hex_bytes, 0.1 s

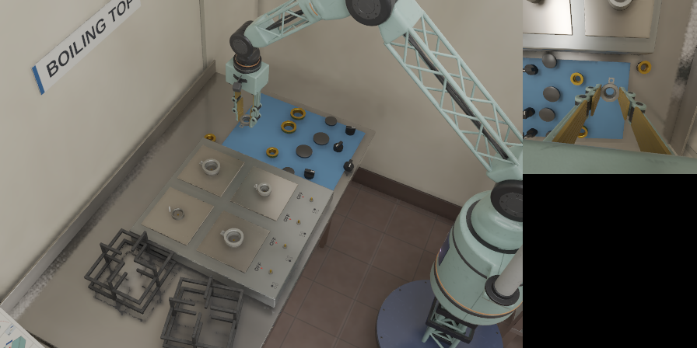R -5 1427 1414, 0 100 1, -84 -1 54, 44. Camera 2376, 3 78 63, 100 -3 0

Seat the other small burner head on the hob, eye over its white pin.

9507BA7E180380092BCEB
